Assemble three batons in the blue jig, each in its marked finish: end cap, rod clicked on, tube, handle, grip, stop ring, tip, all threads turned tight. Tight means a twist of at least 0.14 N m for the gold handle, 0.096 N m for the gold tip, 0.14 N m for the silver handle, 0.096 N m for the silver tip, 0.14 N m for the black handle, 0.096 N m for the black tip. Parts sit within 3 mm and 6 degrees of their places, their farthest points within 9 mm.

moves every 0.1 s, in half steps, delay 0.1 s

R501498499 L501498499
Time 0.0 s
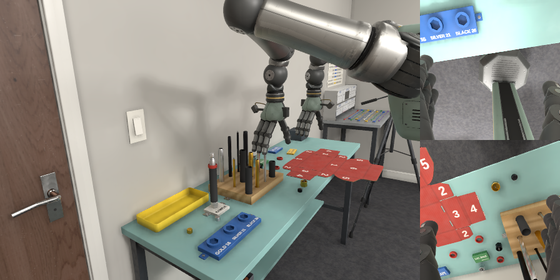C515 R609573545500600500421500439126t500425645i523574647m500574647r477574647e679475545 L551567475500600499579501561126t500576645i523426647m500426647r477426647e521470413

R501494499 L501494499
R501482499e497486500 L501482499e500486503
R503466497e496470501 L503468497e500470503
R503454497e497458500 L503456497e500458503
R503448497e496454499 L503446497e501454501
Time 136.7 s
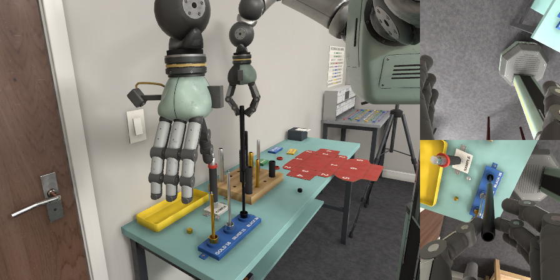C515 R524541472500600502598500478010t500484646i523523646m500511645r477523646e562435525 L490540351500600499533501595126t500576645i523426647m500426647r477426647e537457297

R504598504
R504596504
R504590504
R504584504e470554487
R503568503
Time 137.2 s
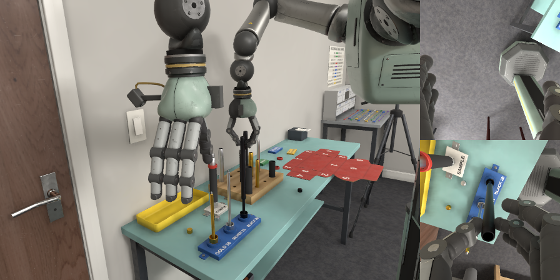C515 R524567473500600502597500478010t500484646i523523646m500511645r477523646e553451524 L490540351500600499533501595126t500576645i523426647m500426647r477426647e537457297

R503552503
R504532501
R504520501
R503510503
hold
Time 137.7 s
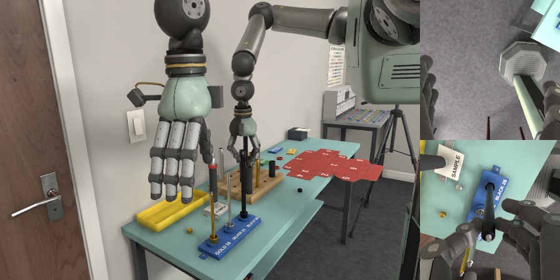C515 R524579473500600502597500478010t500484646i523523646m500511645r477523646e550458523 L490540351500600499533501595126t500576645i523426647m500426647r477426647e537457297

hold
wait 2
R503498500t500500499m500484492
R503498500500502500500t500500499m500494498
Rt500501500m500501500
R504498501500498500500t500502500i500501500r500501500
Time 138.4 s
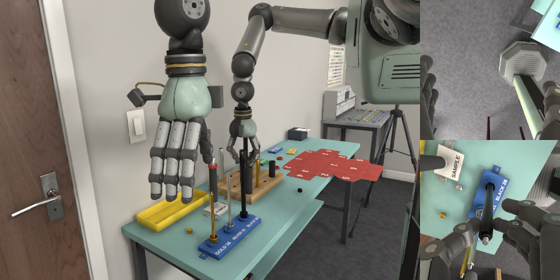C515 R524579473500600502597500477013t500480646i523523646m500511645r477523646e550458523 L490540351500600499533501595126t500576645i523426647m500426647r477426647e537457297

Ri500502500m500502500r500502500
R501496501t500500499m500501500
R503486503t500498499i500504500m500503500r500504500
R504470507t500494499i500504500m500508500r500504500
R510448524t500493499i500503500m500508501r500503500
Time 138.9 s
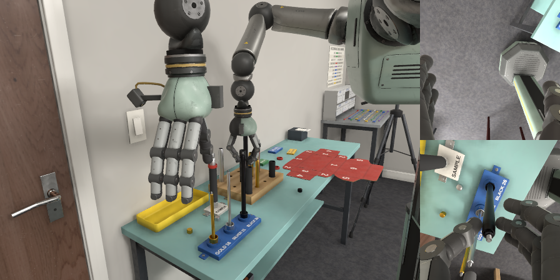C515 R525576474500600502598500478019t500480645i523526647m500516645r477526647e551456524 L490540351500600499533501595126t500576645i523426647m500426647r477426647e537457297

R517434548t500495500i500501500r500501500
R530442586t500498500i500499500r500499500e570470575
R539460617i500498500m500502501r500498500e591498598
R545480634i500497500r500497500e607530608
R545494640i500497500r500497500e614550601
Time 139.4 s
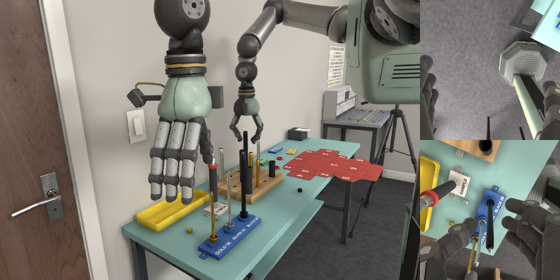C515 R532563498500600502598501478030t500475645i523526647m500523647r477526647e573452546 L490540351500600499533501595126t500576645i523426647m500426647r477426647e537457297

R545500637i500497500r500497500e614536578
R546502635499500499500
R543502635
R543504633e599536536
R543510635500500500500
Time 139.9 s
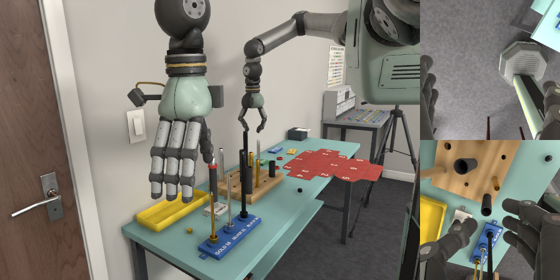C515 R543564536500600501598500478030t500475645i523523646m500523647r477523646e605462563 L490540351500600499533501595126t500576645i523426647m500426647r477426647e537457297

R545514637
R542520628500500500500
R536526617
R529534590
R520538565e509524503
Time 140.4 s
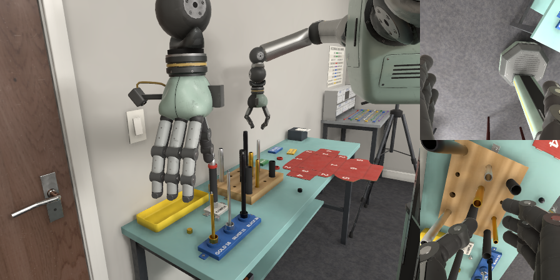C515 R553571569500600500598500478030t500475645i523523646m500523647r477523646e621470566 L490540352500600499533501595126t500576645i523426647m500426647r477426647e537457297

R513532538e503524503
R506522514e496516501
R503512503
hold
hold
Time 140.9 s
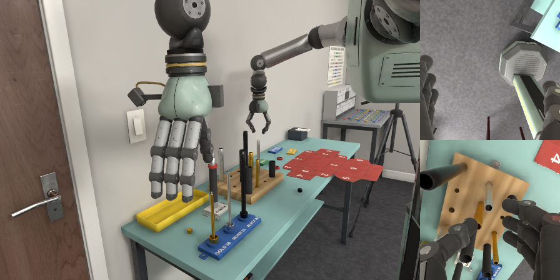C515 R555577575500600501598500478030t500475645i523523646m500523647r477523646e621474566 L490540351500600499533501595126t500576645i523426647m500426647r477426647e537457297

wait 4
R500496497
hold
R501498496
hold
hold
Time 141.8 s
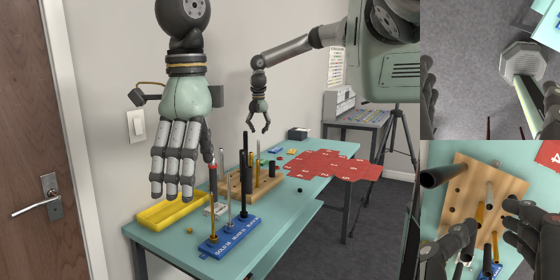C515 R554576574500600501598500478030t500475645i523523646m500523647r477523646e621474566 L490540351500600499533501595126t500576645i523426647m500426647r477426647e537457297

R503504500
R503512500
R503524500
R501534501e486518500
R503542503
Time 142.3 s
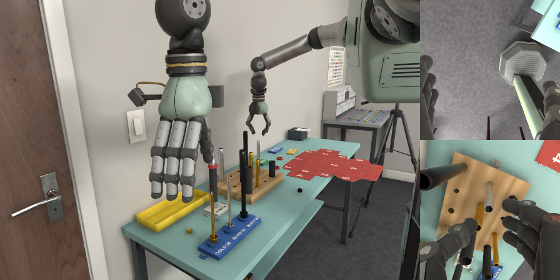C515 R555582575500600501598500478030t500475645i523523646m500523647r477523646e620476566 L490540351500600499533501595126t500576645i523426647m500426647r477426647e537457297

R503546500
R501542499
R503538500
R503528500
R501516499
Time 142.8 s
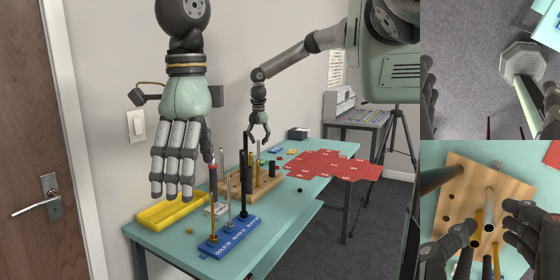C515 R555592575500600500598500478030t500475645i523523646m500523647r477523646e616479566 L490540352500600499533501595126t500576645i523426647m500426647r477426647e537457297

R503506497
hold
hold
hold
Rt500508500m500492500
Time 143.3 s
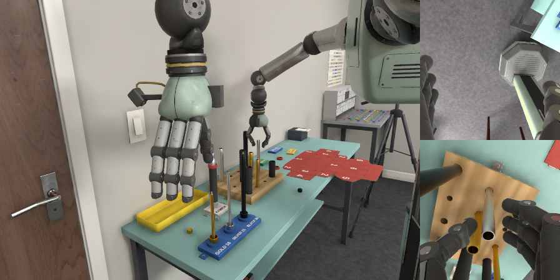C515 R555594575500600501598500478029t500476645i523523646m500523647r477523646e616480566 L490540351500600499533501595126t500576645i523426647m500426647r477426647e537457297

Rm500483496
Rm500483495
Rm500483494
Rt500505499m500483493
Rt500508498m500482491
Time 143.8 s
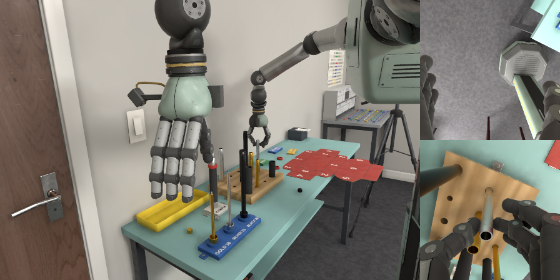C515 R555594575500600501598500478011t500480646i523523646m500509644r477523646e616480566 L490540351500600499533501595126t500576645i523426647m500426647r477426647e537457297

Rt500512497m500482490
Rt500516495m500482490
Rt500519493
Rt500522491
hold
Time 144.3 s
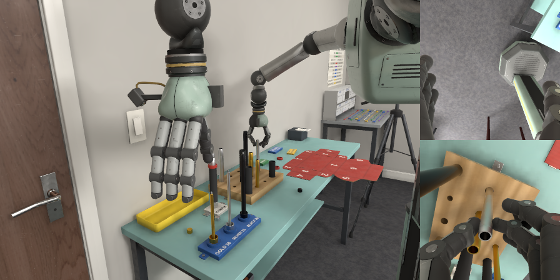C515 R555594575500600501598500478010t500482646i523523646m500509644r477523646e616480566 L490540352500600499533501595126t500576645i523426647m500426647r477426647e537457297

hold
R501486499
R500470497
R497444497
R494418494
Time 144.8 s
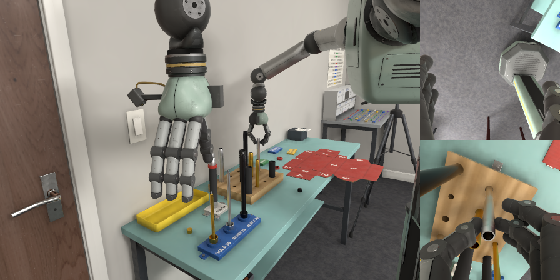C515 R554588575500600501598500478010t500484645i523523646m500511645r477523646e618478566 L490540352500600499533501595126t500576645i523426647m500426647r477426647e537457297

R489396489
R480382483
R467378476e483462497
R456382471499500499500e463450495
R445390462e442432488
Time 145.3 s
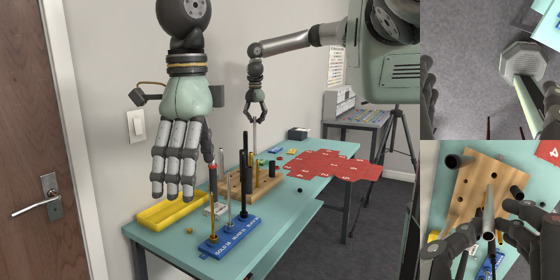C515 R545554569500600500598501478010t500484645i523523646m500511645r477523646e618469566 L490540352500600499533501595126t500576645i523426647m500426647r477426647e537457298

R435400455e435420481
R428406448e425416471
R422416440e419418462
R419428434e415430455
R415436427e413436448
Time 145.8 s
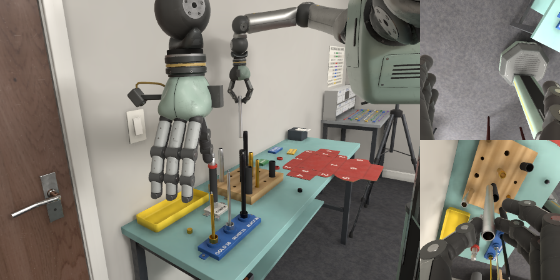C515 R524532553500600500598500478010t500484645i523523646m500511645r477523646e599448557 L490540351500600499533501595126t500576645i523426647m500426647r477426647e537457297

R415448419500500503500e413450445
R417458410e418454438
R427468403e423462435
R437472396e429474438
R451480387e436486445
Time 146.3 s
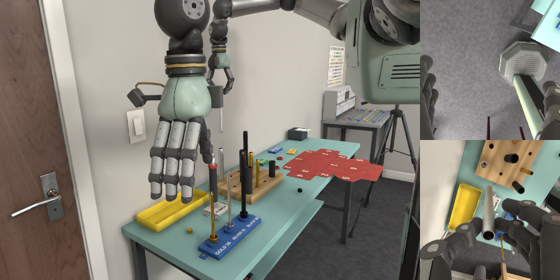C515 R505523530500600501598501478010t500484645i523523646m500511645r477523646e578436541 L490540351500600499533501595126t500576645i523426647m500426647r477426647e537457297

R464486380500500503500e444486445
R479490376e457476441
R495490377e463478444
R506492374501500501500e466486452
R516496375e466494455
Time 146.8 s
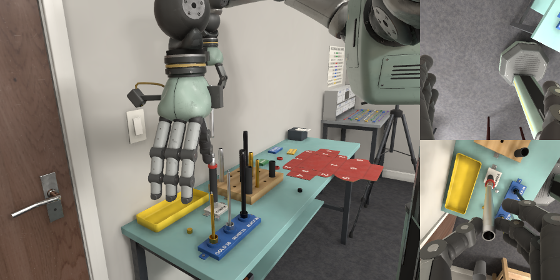C515 R499520495498600502598502478010t500484645i523523646m500511645r477523646e567430527 L490540351500600499533501595126t500576645i523426647m500426647r477426647e537457297

R525500378e469498458
R530502378499500501500e469498455
R533506384e469500452
R535512391
R531520415
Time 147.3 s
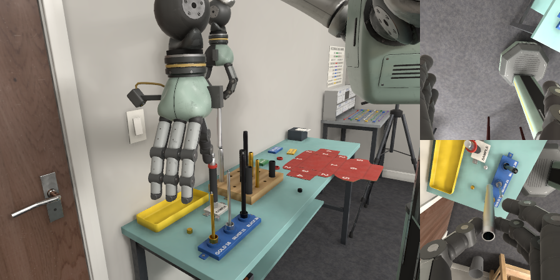C515 R508523460498600502598502478010t500484645i523523646m500511645r477523646e559430514 L490540351500600499533501595126t500576645i523426647m500426647r477426647e537457297

R524524439
R515522462
R511518480
R506508494
hold
